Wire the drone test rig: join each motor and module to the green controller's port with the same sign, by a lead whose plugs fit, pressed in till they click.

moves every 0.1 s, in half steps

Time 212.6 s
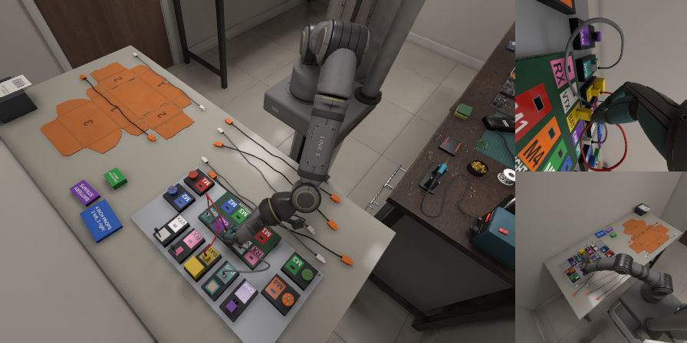C555 R490659314440573532442487419000t512534606i514546606m506537562e545573378

Rt501511497i501492498
Rt502519493i503485494m500499498
Rt503526489i504478490m500500497
Rt504527488i503477488
R499508503498498501500m500500497
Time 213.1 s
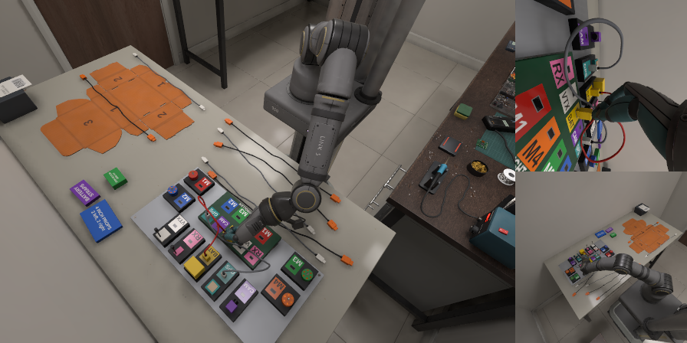C555 R490659314440573532442487419000t510540604i515543605m506537560e545573378

R499512503
R499518507495494504500t507522490m500500497
R501524508493492505500
R501532513492488506500
R502538514492488506500i504480490m500500497
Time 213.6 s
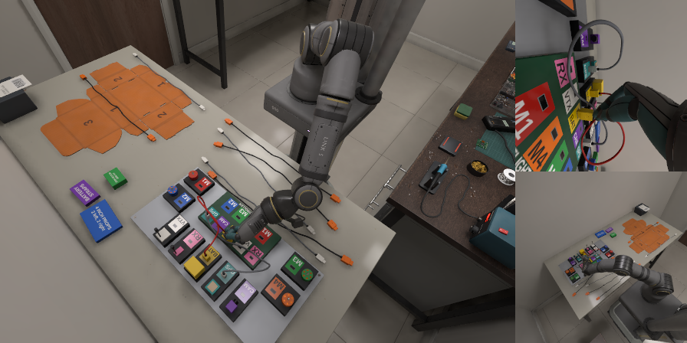C555 R491660314435572525447481418000t507541603i514541605m505539558e547573378

R502540514493490505500
hold
Rm500500498
hold
hold
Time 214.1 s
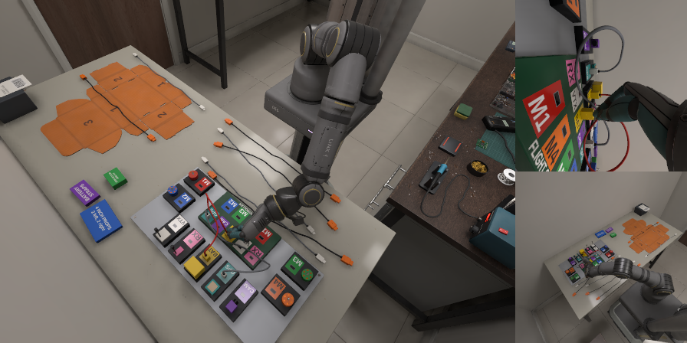C555 R492661315431570519452475416000t507543603i514542605m505540557e550574378

hold
R491530508503498497500
R491532510501496497500
R491534510499496498500
R491534510499496498500
R491534510
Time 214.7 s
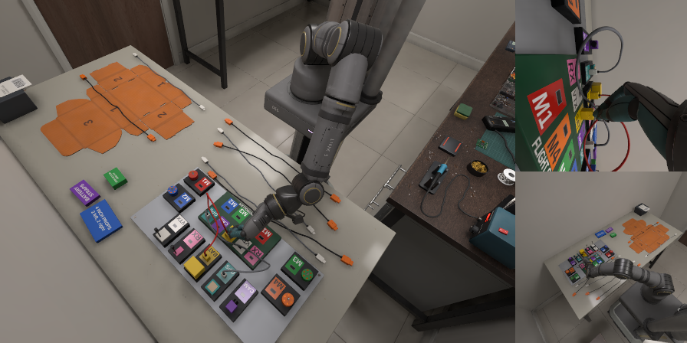C555 R492661315429569516454472416000t507543603i514543605m505540557e551574378

hold
R491534508
hold
hold
R493516505
R496502502
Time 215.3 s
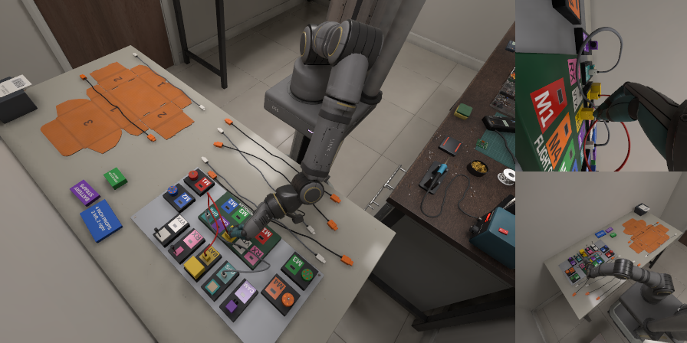C555 R492661315429569515455472415000t507543603i514543605m505540557e551574378

R497498499t508511495i503486493m500499500
R498498501t506496500i500499498m500497503
Rt506485501i499510500m500498503
Rt506484501i498512501m500497505
Rm500499503
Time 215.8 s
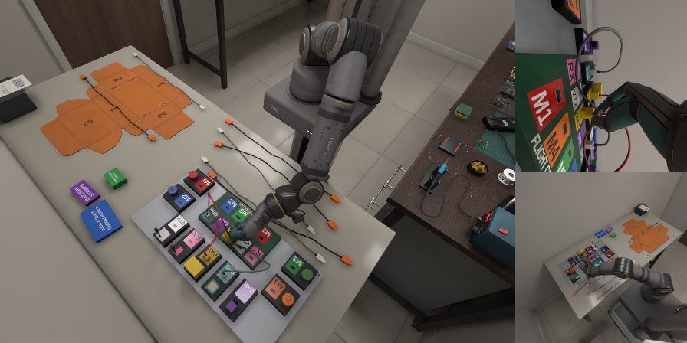C555 R492661315431570516454474415000t512529604i514546604m505537561e551573378

Rt502494501i499509502m500500501
Rt500499500i498509502m500500501
R497498499i499510502
R501494497i498511502
R506488498i498512502
R515480494i498512502
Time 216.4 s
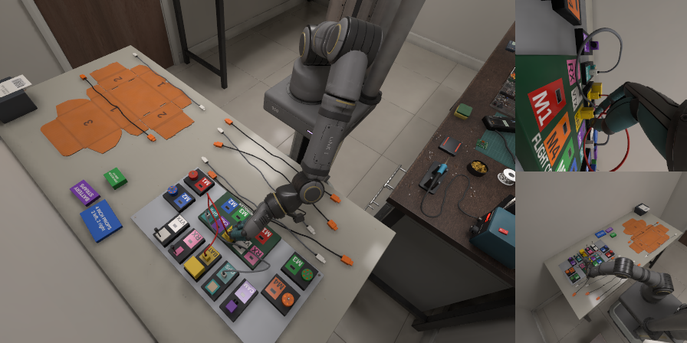C555 R493661315431570517454474415006t512526604i513552605m505537563e551572379

R528472494
R552454495499498498500i500497499
R570434500498496494500i501494499
R569424523493488483500
R552428549486482469500
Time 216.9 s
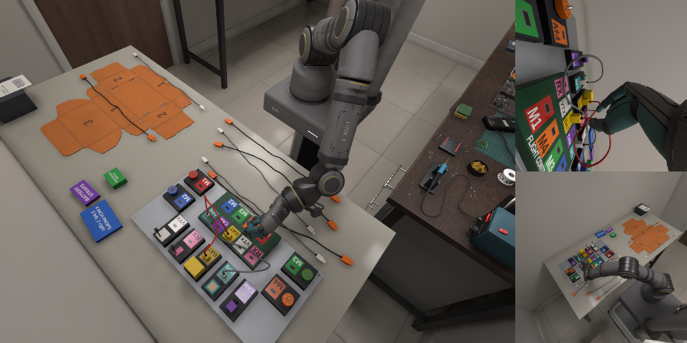C555 R503651314432572514455474414007t512526604i513554605m505537563e554564385

R523442577485480454500i500498500
R497456595485482445500i500499500
R477470608489488444500
R466480617494494441500
R455490626500504445500
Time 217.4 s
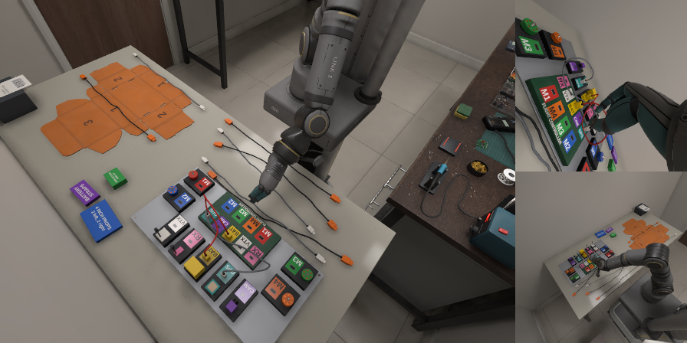C555 R505642333461592499458481411006t512526604i513553605m505537563e547545409

R448494627506510447500
R457498602507512460500
R469500570505508472500
R478502544505506482500
R478502536505506487500e490498517
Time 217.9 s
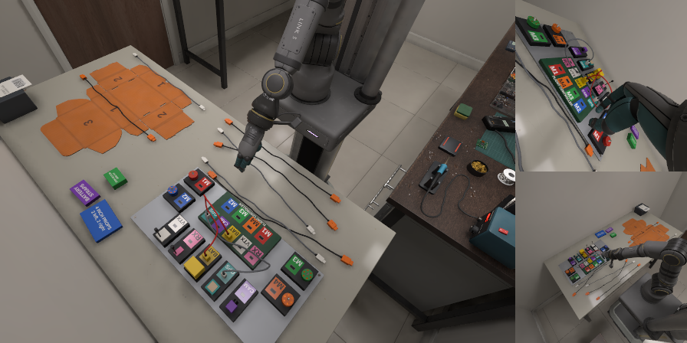C555 R498641352488599503449496414006t512526604i513553605m505537563e544540423

R479502533506508489500e488500518
R480502535506508489500
R481494541505506487500
R480498544506506484500
R473502553505508481500
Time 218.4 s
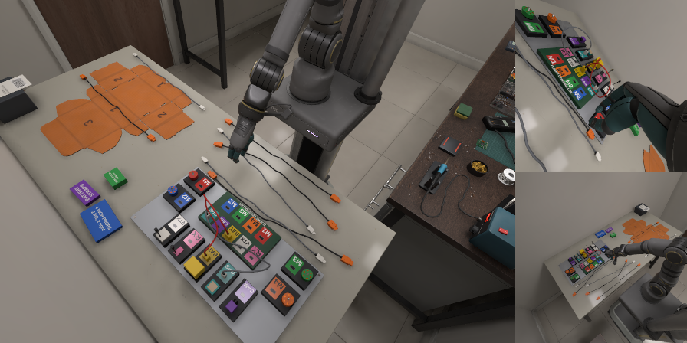C555 R495641360496600507445504417006t512526604i513553605m505537563e542540426

R467506564505510476500
R460506574506512473500t500498500i500502500
R451508593504514468500
R440510613499516463500
R430514631491518460500
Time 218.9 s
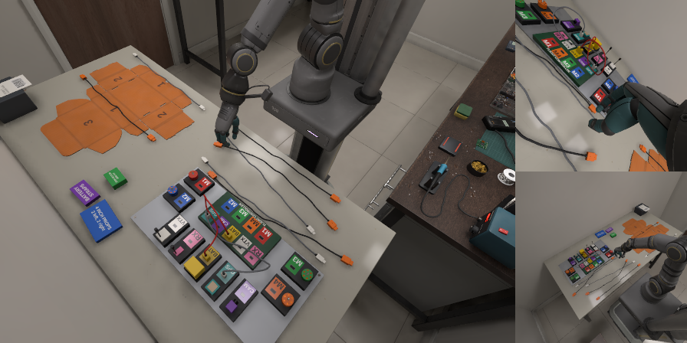C555 R487643377517598510440518422008t512525604i513554605m505537563e539540429

R427518638485518461500
R426520641480520465500
R427524643476520469500
R427526643469520474500
R427530643465520480500
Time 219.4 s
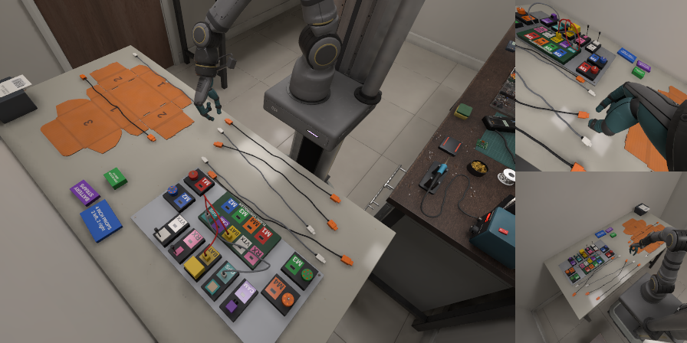C555 R472647406542590491435523428009t512524604i513555605m505537563e523544432

R427534643461520486500e396562567
R429538642458520490500
R430544639456522495500
R432550636455522498500
R441554619459520500500
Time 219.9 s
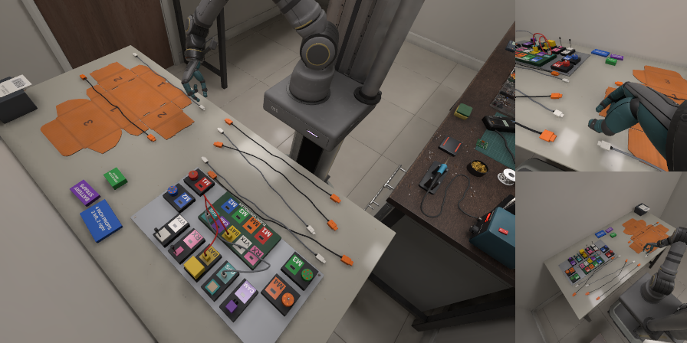C555 R457655435545579458425507434009t512524604i513555605m505537563e502561449

R452558599466516502500
R466554567475512502500
R478546540486506502500
R490532517
R496518506498500501500
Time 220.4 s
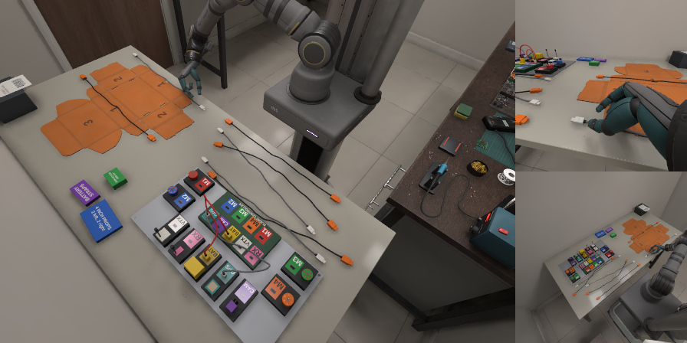C555 R450665449540570442421495439009t512524604i513555605m505537563e495579462

R498508501
hold
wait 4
R501500497
hold
hold
